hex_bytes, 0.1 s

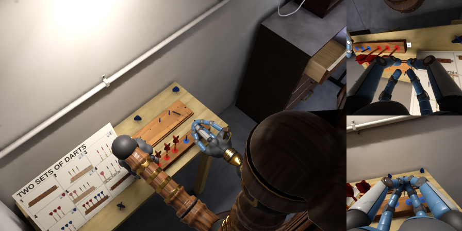R 144 1299 791, -66 7 75, 47 82 34, 0, tips 0 -9 179, 11 0 179, 1 11 179, -11 1 179. L -78 1280 611, 16 95 28, -10 30 -95, 28, tips 0 24 178, 24 0 179, 0 -24 179, -24 0 179. Base. Camera 1431, 3 84 54, 100 -3 0

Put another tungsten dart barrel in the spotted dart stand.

7D38357EB83180A7C4FFF800800800800800800800800800800800800800800800800800800DAB800800800800800800800800800800800800800800800
